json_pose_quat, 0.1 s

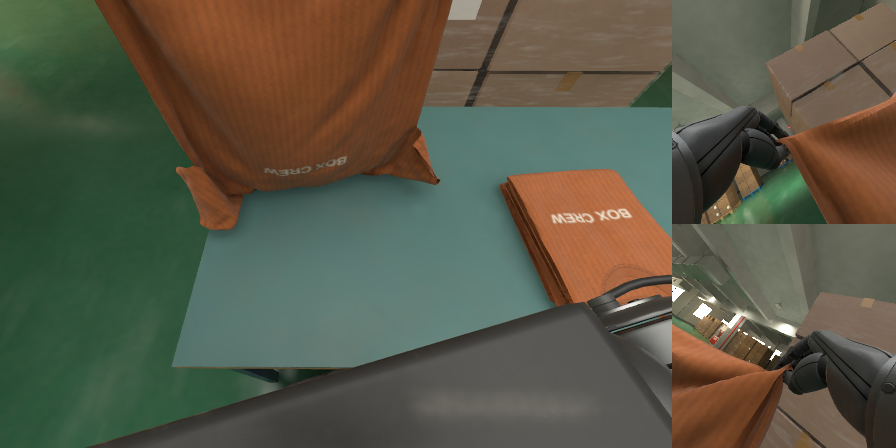R 551 -274 572, 69 46 -56, 53 19 82, 0, tips 7 44 100, 19 44 105, 2 50 107, -10 40 102, -23 42 92. L 553 134 569, 64 -52 -56, -51 24 -82, 0, tips 13 -44 100, 18 -52 106, 2 -44 104, -11 -42 103, -23 -43 92. Base. Head -15 58. Camera 120 -18 594, 51 -14 -85, -26 -97 0
{"right": {"position": [0.551, -0.274, 0.572], "rotation": [0.194, 0.467, 0.748, 0.430], "gripper": 0.000, "thumb": [0.007, 0.044, 0.100], "index": [0.019, 0.044, 0.105], "middle": [0.002, 0.050, 0.107], "ring": [-0.010, 0.040, 0.102], "little": [-0.023, 0.042, 0.092]}, "left": {"position": [0.553, 0.134, 0.569], "rotation": [0.172, -0.433, 0.769, -0.438], "gripper": 0.000, "thumb": [0.013, -0.044, 0.100], "index": [0.018, -0.052, 0.106], "middle": [0.002, -0.044, 0.104], "ring": [-0.011, -0.042, 0.103], "little": [-0.023, -0.043, 0.092]}, "base": [0.000, 0.000, 0.000], "head": [-0.261, 1.011]}

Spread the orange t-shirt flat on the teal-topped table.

{"right": {"position": [0.557, -0.264, 0.602], "rotation": [0.203, 0.457, 0.742, 0.446], "thumb": [0.017, 0.068, 0.084], "index": [0.016, 0.026, 0.095], "middle": [0.004, 0.036, 0.099]}, "left": {"position": [0.559, 0.144, 0.599], "rotation": [0.180, -0.427, 0.759, -0.457], "thumb": [0.017, -0.066, 0.085], "index": [0.016, -0.028, 0.096], "middle": [0.004, -0.037, 0.100]}}
